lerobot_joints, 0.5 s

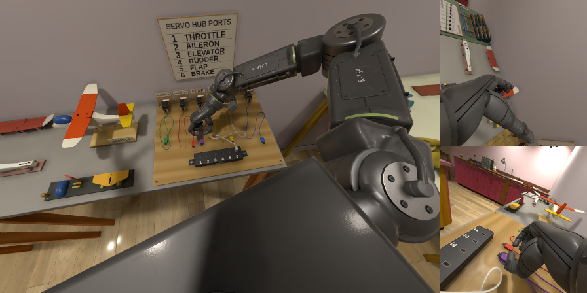R joints 100 48 -125 105 -31 40 123, 415 -96 39, -35 20 -92, 20 97 14, 5, tips 15 27 91, 15 53 92, 5 37 63, -8 34 56, -17 33 50. L joints -12 106 43 141 -111 60 -12, 461 211 361, 68 -69 -25, -56 -71 43, 81, tips 13 10 103, 18 -89 104, 3 -89 105, -11 -90 102, -24 -88 86. Torso joints 703. Base. Head -26 60. Camera 112 -28 490, 44 -21 -87, -43 -90 0
{"right_j1.pos": 100.2, "right_j2.pos": 47.6, "right_j3.pos": -124.8, "right_j4.pos": 104.5, "right_j5.pos": -30.6, "right_j6.pos": 40.3, "right_j7.pos": 122.6, "right_grip.pos": 6, "right_thumb_x.pos": 14.8, "right_thumb_y.pos": 27.4, "right_thumb_z.pos": 90.6, "right_index_x.pos": 14.7, "right_index_y.pos": 53.0, "right_index_z.pos": 92.0, "right_middle_x.pos": 5.2, "right_middle_y.pos": 36.7, "right_middle_z.pos": 62.9, "right_ring_x.pos": -8.3, "right_ring_y.pos": 33.7, "right_ring_z.pos": 55.8, "right_little_x.pos": -17.5, "right_little_y.pos": 33.0, "right_little_z.pos": 50.2, "left_j1.pos": -12.2, "left_j2.pos": 106.4, "left_j3.pos": 42.6, "left_j4.pos": 140.5, "left_j5.pos": -110.7, "left_j6.pos": 59.7, "left_j7.pos": -12.4, "left_grip.pos": 100, "left_thumb_x.pos": 12.6, "left_thumb_y.pos": 10.3, "left_thumb_z.pos": 103.3, "left_index_x.pos": 17.8, "left_index_y.pos": -89.0, "left_index_z.pos": 104.3, "left_middle_x.pos": 3.3, "left_middle_y.pos": -89.5, "left_middle_z.pos": 105.3, "left_ring_x.pos": -10.6, "left_ring_y.pos": -90.1, "left_ring_z.pos": 102.1, "left_little_x.pos": -23.7, "left_little_y.pos": -87.9, "left_little_z.pos": 85.7, "t1.pos": 702.9, "forward.pos": 0.0, "left.pos": 0.0, "turn_left.pos": 0.0, "pan.pos": -25.6, "tilt.pos": 60.3}

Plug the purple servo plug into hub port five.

{"right_j1.pos": 97.9, "right_j2.pos": 41.2, "right_j3.pos": -125.4, "right_j4.pos": 96.3, "right_j5.pos": -29.0, "right_j6.pos": 48.8, "right_j7.pos": 123.2, "right_grip.pos": 12, "right_thumb_x.pos": 14.7, "right_thumb_y.pos": 23.7, "right_thumb_z.pos": 90.7, "right_index_x.pos": 14.2, "right_index_y.pos": 55.2, "right_index_z.pos": 92.1, "right_middle_x.pos": 5.2, "right_middle_y.pos": 36.7, "right_middle_z.pos": 62.3, "right_ring_x.pos": -8.3, "right_ring_y.pos": 33.8, "right_ring_z.pos": 56.1, "right_little_x.pos": -17.4, "right_little_y.pos": 33.1, "right_little_z.pos": 49.5, "left_j1.pos": -12.1, "left_j2.pos": 106.3, "left_j3.pos": 42.6, "left_j4.pos": 140.5, "left_j5.pos": -110.7, "left_j6.pos": 59.7, "left_j7.pos": -12.4, "left_grip.pos": 100, "left_thumb_x.pos": 12.6, "left_thumb_y.pos": 10.3, "left_thumb_z.pos": 103.3, "left_index_x.pos": 17.8, "left_index_y.pos": -89.0, "left_index_z.pos": 104.3, "left_middle_x.pos": 3.3, "left_middle_y.pos": -89.5, "left_middle_z.pos": 105.3, "left_ring_x.pos": -10.6, "left_ring_y.pos": -90.1, "left_ring_z.pos": 102.1, "left_little_x.pos": -23.7, "left_little_y.pos": -87.9, "left_little_z.pos": 85.7, "t1.pos": 702.9, "forward.pos": -0.2, "left.pos": -0.1, "turn_left.pos": 0.0, "pan.pos": -25.5, "tilt.pos": 60.2}
